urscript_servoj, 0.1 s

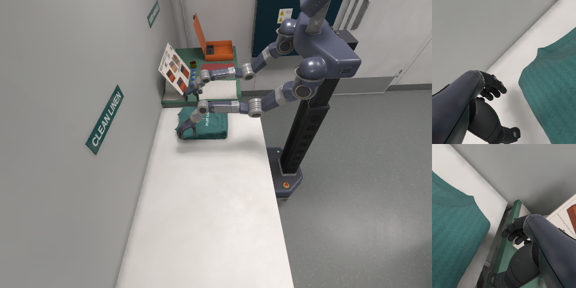R joints 14 47 -36 51 5 -57 18, 691 -215 99, 2 -16 -99, 100 -3 3, 67, tips 15 6 124, 21 87 125, 4 88 125, -13 88 121, -27 89 109. L joints -25 48 34 49 -36 -53 4, 686 141 98, 1 16 -99, -100 -6 -2, 65, tips 15 -8 125, 21 -87 126, 4 -88 126, -12 -88 122, -27 -86 110. Torso joints 674. Base. Camera 453 966 1030, 4 -62 -78, -100 -1 -5
servoj([0.2368, 0.8197, -0.6226, 0.8900, 0.0926, -0.9942, 0.3078]) # right
rq_move(77) # right
set_thumb([0.015, 0.006, 0.124]) # right
set_index([0.021, 0.087, 0.125]) # right
set_middle([0.004, 0.088, 0.125]) # right
set_ring([-0.013, 0.088, 0.121]) # right
set_little([-0.027, 0.089, 0.109]) # right
servoj([-0.4422, 0.8304, 0.5941, 0.8594, -0.6338, -0.9310, 0.0753]) # left
rq_move(83) # left
set_thumb([0.015, -0.008, 0.125]) # left
set_index([0.021, -0.087, 0.126]) # left
set_middle([0.004, -0.088, 0.126]) # left
set_ring([-0.012, -0.088, 0.122]) # left
set_little([-0.027, -0.086, 0.110]) # left
set_torso([0.674])
set_base([0.000, 0.000, 0.0000])

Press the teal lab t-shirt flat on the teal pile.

servoj([0.2115, 0.8163, -0.6251, 0.8062, 0.0630, -0.9155, 0.3408]) # right
rq_move(82) # right
set_index([0.021, 0.086, 0.125]) # right
set_middle([0.004, 0.087, 0.125]) # right
set_ring([-0.013, 0.086, 0.121]) # right
servoj([-0.4210, 0.8298, 0.5777, 0.7657, -0.6769, -0.8555, 0.1452]) # left
rq_move(84) # left
set_thumb([0.014, -0.008, 0.124]) # left
set_middle([0.004, -0.088, 0.125]) # left
set_little([-0.028, -0.090, 0.109]) # left
set_base([0.000, 0.000, 0.0001])
